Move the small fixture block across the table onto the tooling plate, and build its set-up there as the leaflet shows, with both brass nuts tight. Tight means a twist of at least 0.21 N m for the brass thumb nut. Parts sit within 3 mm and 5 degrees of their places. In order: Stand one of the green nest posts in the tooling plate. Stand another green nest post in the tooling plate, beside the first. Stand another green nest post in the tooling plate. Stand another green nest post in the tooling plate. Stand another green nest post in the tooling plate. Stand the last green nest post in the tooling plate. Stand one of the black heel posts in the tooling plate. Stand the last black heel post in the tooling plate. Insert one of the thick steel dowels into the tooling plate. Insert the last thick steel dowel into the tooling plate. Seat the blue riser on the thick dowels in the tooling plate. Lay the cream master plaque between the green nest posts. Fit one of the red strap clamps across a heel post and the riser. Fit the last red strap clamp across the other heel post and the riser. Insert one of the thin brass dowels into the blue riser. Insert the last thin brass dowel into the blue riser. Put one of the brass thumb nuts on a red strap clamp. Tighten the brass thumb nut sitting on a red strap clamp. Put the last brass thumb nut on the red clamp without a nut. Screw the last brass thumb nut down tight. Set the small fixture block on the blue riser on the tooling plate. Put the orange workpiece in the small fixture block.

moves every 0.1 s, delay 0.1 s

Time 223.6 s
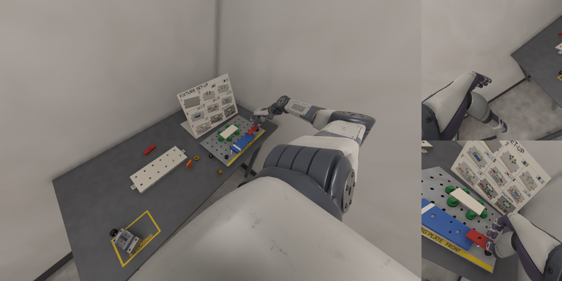C551 R570657416498600499428499570005t516540621i523559623m506561623r490543555l478542551e598577327 L358560192500600500571500430096t515512623i521394624m504394625r487393622l472396602e406573130 E455550

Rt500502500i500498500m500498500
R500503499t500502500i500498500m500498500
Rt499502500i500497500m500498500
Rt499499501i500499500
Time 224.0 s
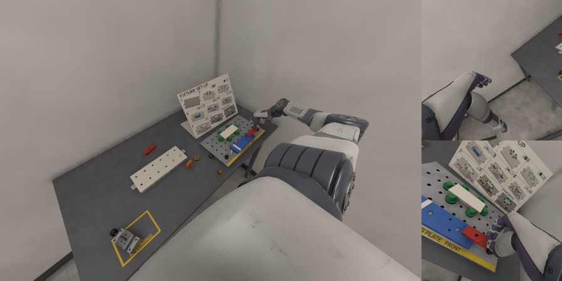C550 R570660416499600500429499570000t517543620i523557623m506559623r490543556l478542551e597579328 L358560192500600500571500430096t515512623i521394624m504394625r487393622l472396602e406573130 E455550

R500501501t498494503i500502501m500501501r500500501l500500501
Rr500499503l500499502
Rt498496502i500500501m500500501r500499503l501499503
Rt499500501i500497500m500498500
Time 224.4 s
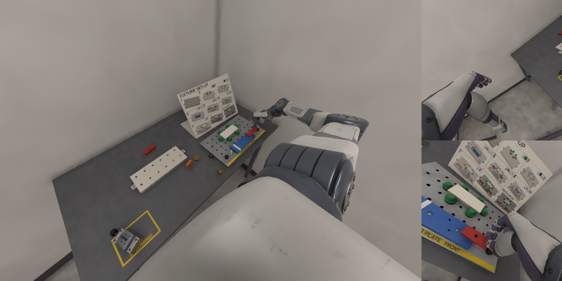C551 R570659416499600500429499570000t517542621i523557624m506559624r490543556l478542551e597579328 L358560192500600500571500430096t515512623i521394624m504394625r487393622l472396602e406573130 E455550

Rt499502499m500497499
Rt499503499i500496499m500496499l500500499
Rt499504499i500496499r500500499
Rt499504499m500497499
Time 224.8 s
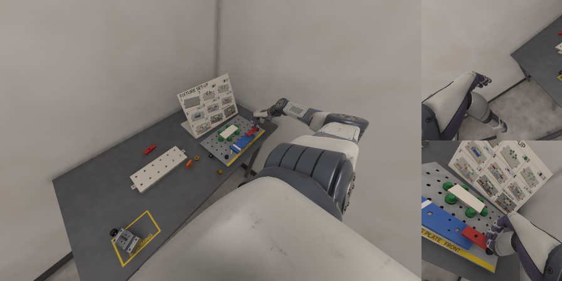C551 R570659416499600500429499570000t517543621i523555624m506557624r490542559l479541554e597579328 L358560192500600500571500430096t515512623i521394624m504394625r487393622l472396602e406573130 E455550

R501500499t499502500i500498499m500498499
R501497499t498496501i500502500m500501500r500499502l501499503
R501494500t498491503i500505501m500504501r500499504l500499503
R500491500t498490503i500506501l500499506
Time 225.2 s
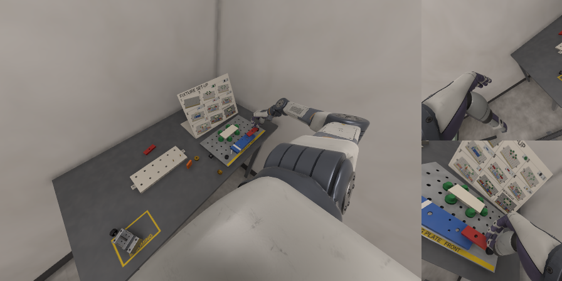C551 R570659416499600500429499570000t517544622i523554624m506556624r490542558l478541553e598579327 L358560192500600500571500430096t515512623i521394624m504394625r487393622l472396602e406573130 E455550

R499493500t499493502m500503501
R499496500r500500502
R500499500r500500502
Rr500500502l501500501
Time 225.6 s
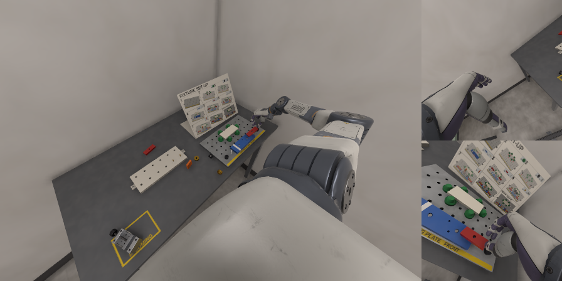C551 R570657416499600500429499570011t515534625i523560625m506560625r490541562l478539559e598577327 L358560192500600500571500430096t515512623i521394624m504394625r487393622l472396602e406572130 E455550

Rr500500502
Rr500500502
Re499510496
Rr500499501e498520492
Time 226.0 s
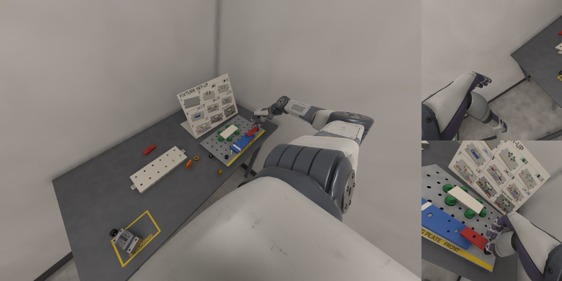C551 R570657416499600500429499570012t515534625i523561625m506560625r490541565l479539560e598577327 L358560192500600500571500430096t515512623i521394624m504394625r487393622l472396602e406572130 E455550

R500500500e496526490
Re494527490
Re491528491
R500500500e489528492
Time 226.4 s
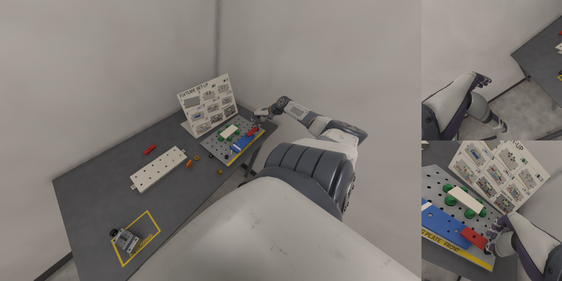C551 R570656416499600500429499570012t515534625i523561625m506560625r490540566l479539560e597586324 L358560192500600500571500430096t515512623i521394624m504394625r487393622l472396602e406572130 E455550

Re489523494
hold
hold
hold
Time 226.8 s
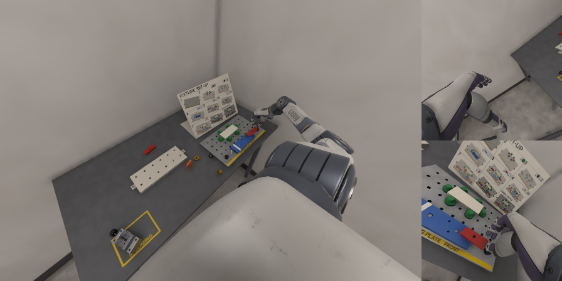C551 R570656416499600500429499570012t515534625i523561625m506560625r490540566l479539560e593594321 L358560192500600500571500430096t515512623i521394624m504394625r487393622l472396602e406572130 E455550

R498502498502501498500t500494500i500505500m500506500
R496502496504502495500t500484500i500516500m500516500
R493503493506503493500
R492502492506504493500
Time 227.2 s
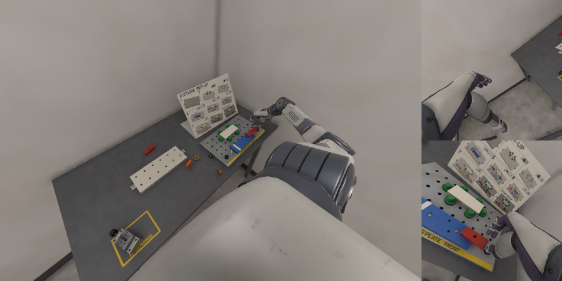C551 R569657416501600501429500571018t515530625i523563625m506563625r490540566l479539560e595594320 L358560192500600500571500430096t515512623i521394624m504394625r487393622l472396602e406572130 E455550

R491504491507504492500
R492504493507504492500
R491504493507503492500
R491504492507503492500
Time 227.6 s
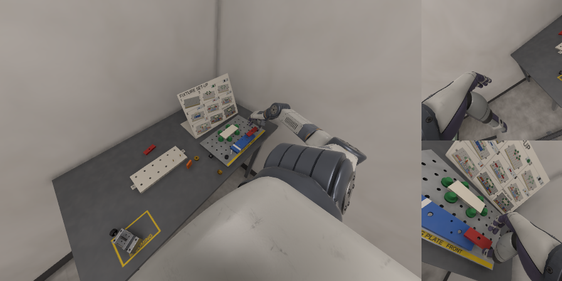C551 R567658413513599511434500575043t515518625i524576625m506576625r490540566l479539560e598594314 L358560192500600500571500430096t515512623i521394624m504394625r487393622l472396602e406572130 E455550

R491504492507504492500
R492504492507504492500
R493503493506503493500
R494503495505502494500
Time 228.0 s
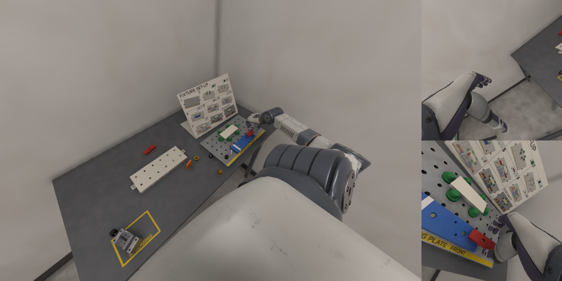C551 R564659410524595519437500578044t515518625i524577625m506576625r490540566l479539560e599597309 L358560192500600500571500430096t515512623i521394624m504394625r487393622l472396602e406572130 E455550

R496502497503502496500
hold
hold
hold
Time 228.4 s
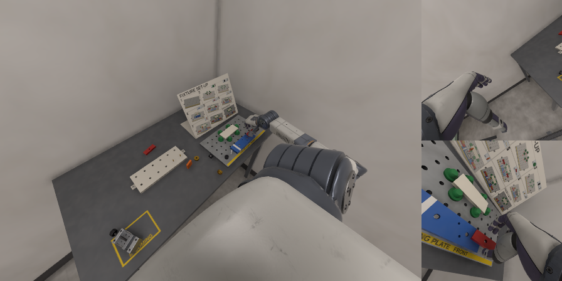C551 R562660409530593523440500580044t515518625i524577625m506576625r490540566l479539560e598600307 L358560192500600500571500430096t515512623i521394624m504394625r487393622l472396602e406572130 E455550

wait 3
R500501501501502500500t500501500i500499500m500499500
R501503501501504499500
R502506501502505499500
R503509501502505498500
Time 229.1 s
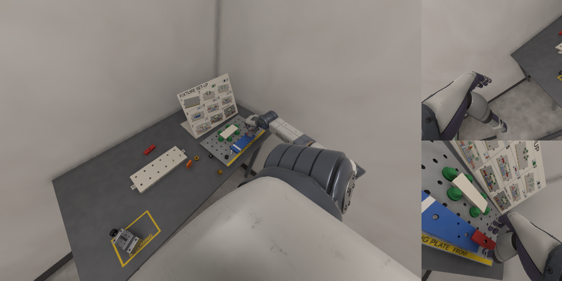C551 R562660409531592523441499581042t515518625i523576625m506575625r490540566l479539560e597602306 L358560192500600500571500430096t515512623i521394624m504394625r487393622l472396602e406572130 E455550

R503512502
R504512503
R503509502
hold
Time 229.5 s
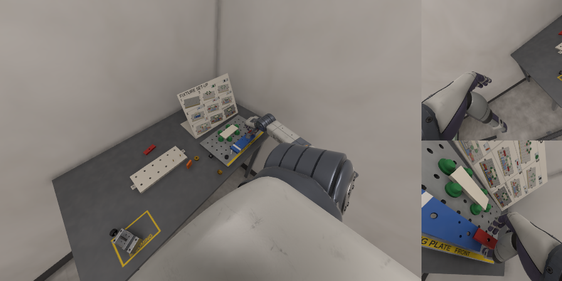C551 R564664410533592523445499583042t515518625i523576625m506575625r490540566l479539560e595605306 L358560192500600500571500430096t515512623i521394624m504394625r487393622l472396602e406572130 E455550

R500501500
Rt500505500i500495500m500496500
hold
Rt500505500i500495500m500495500
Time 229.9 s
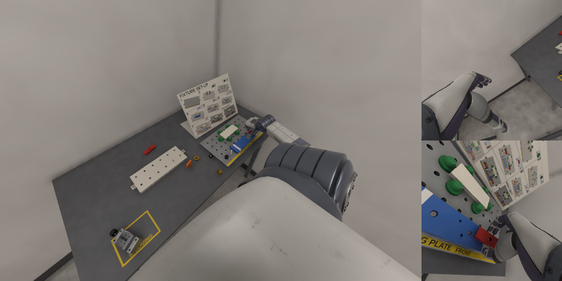C551 R564665410533592523445499583040t515519625i523575625m506574625r490540566l479539560e595605306 L358560192500600500571500430096t515512623i521394624m504394625r487393622l472396602e406572130 E455550

Rt500505500i500495500m500496500
Rt500505500i500495500m500496500
Rt500505500i500495500m500496500
Rt500505500i501500500m500496500
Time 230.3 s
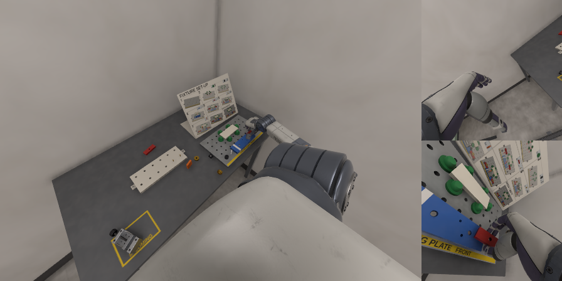C551 R564665410533592523445499583027t515526625i524568625m506568625r490540566l479539560e595605306 L358560192500600500571500430096t515512623i521394624m504394625r487393622l472396602e406572130 E455550

Rt500503499i500499500m500499500
Rt501508498i499496499m500498499r500501499l500500499
Rt501513496i499493498m500495498r500500497l500500497
Rt501515496i499492498m500493498
Ri499492498m500493498r500500497l501500497
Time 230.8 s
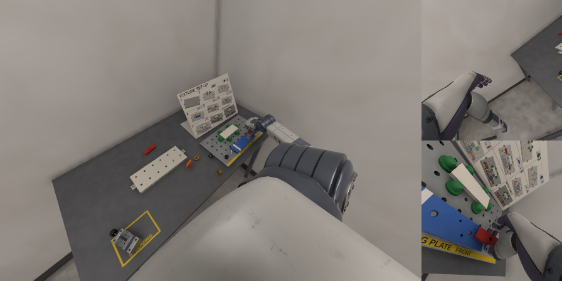C551 R564665410533592523445499583024t515528624i524567625m506567625r490540564l479539558e594605306 L358560192500600500571500430096t515512623i521394624m504394625r487393622l472396602e406572130 E455550

Rr500500497l501501498
Rr500500497l501501498
Rr500500497l500500498
hold
Rr500501497l500500498
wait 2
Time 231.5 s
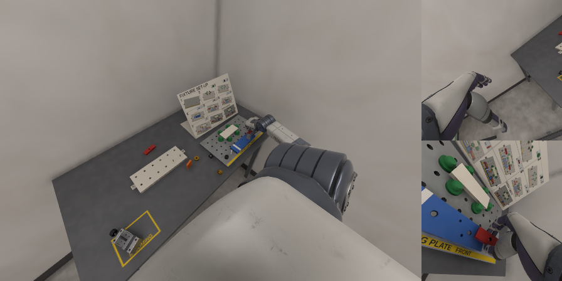C551 R564665410533592523445499583023t515528624i524566625m507567625r491540558l479540553e595605306 L358560192500600500571500430096t515512623i521394624m504394625r487393622l472396602e406572130 E455550

R500494500r499501499l500501498
R500488500
R501485501499499501500
R502487502498499503500r500501499l500501499
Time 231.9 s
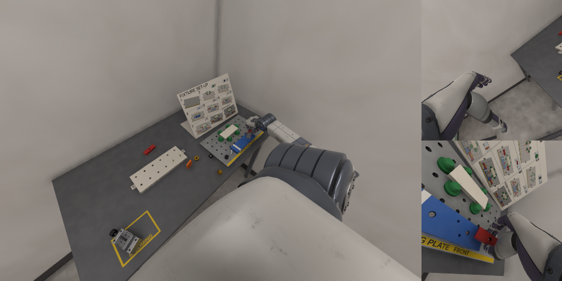C551 R564663410533592523445499583023t515528624i524566625m507567625r490541557l479541551e595605306 L358560192500600500571500430096t515512623i521394624m504394625r487393622l472396602e406572130 E455550

R504491503497497504500
R504495504496497505500
R505499504495496506500
R505500504494496506500
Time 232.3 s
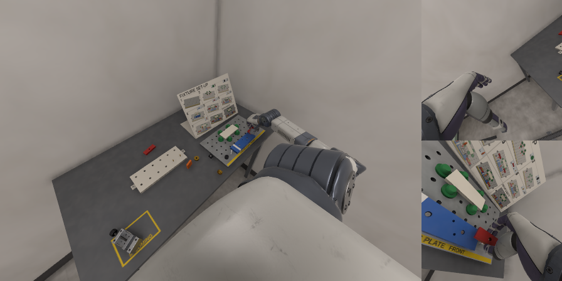C551 R565660411527594520442500581023t515528624i524566625m507567625r490542556l478542551e598600308 L358560192500600500571500430096t515512623i521394624m504394625r487393622l472396602e406572130 E455550

R506499504494495507500
R506499504494495507500e503485512
R506499504494496507500e501488512
R506499505495496506500e498492512
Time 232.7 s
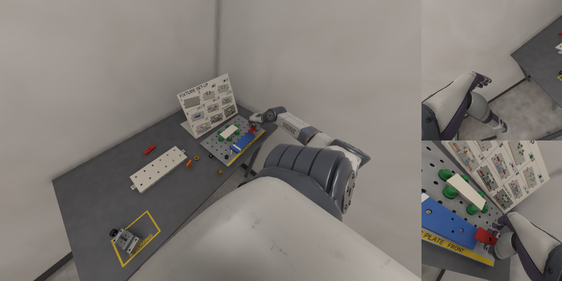C551 R567661412517598513437501578023t515528624i524566625m507567625r490542556l478542551e599594312 L358560192500600500571500430096t515512623i521394624m504394625r487393622l472396602e406572130 E455550

R505499505495496506500
R505499505495495507500
R505500505494495507500
R506500505494495507500
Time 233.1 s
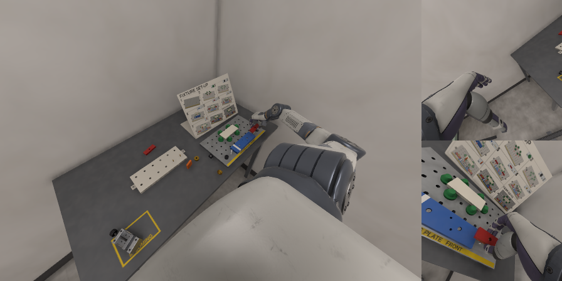C551 R569661414508599507432500574023t515528624i524566625m507567625r490542556l478542551e598593317 L358560192500600500571500430096t515512623i521394624m504394625r487393622l472396602e406573130 E455550

R505499504495496506500
R504499503496497505500
hold
hold
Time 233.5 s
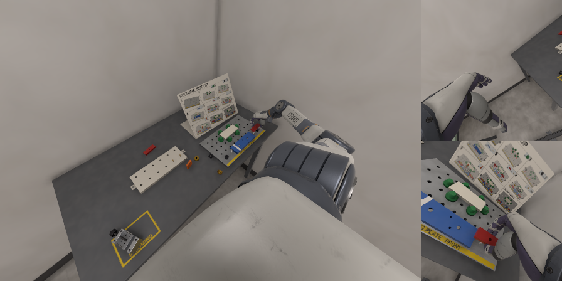C551 R570661415501600501429500570023t515528624i524566625m507567625r490542556l478542551e594594321 L358560192500600500571500430096t515512623i521394624m504394625r487393622l472396602e406573130 E455550

hold
hold
R500499500
Rt502514496m499493497r500501500
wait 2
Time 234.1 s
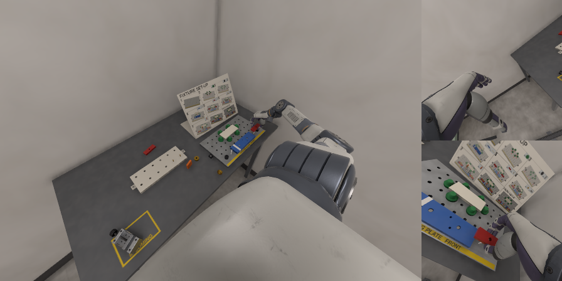C551 R570661415500600500428500570023t515528624i524566625m506566625r490543556l478542550e593594322 L358560192500600500571500430096t515512623i521394624m504394625r487393622l472396602e406573130 E455550

R500500499501500500500
R500501499502501500500
R500503499
R499504500501501500500
